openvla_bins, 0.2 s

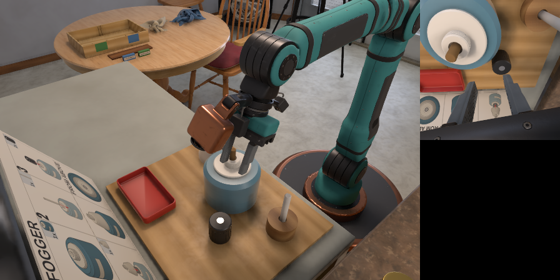R 51 47 657, -24 87 44, 75 46 -48, 40. Camera 635, -1 -77 -63

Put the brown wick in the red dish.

142 106 145 109 131 150 93
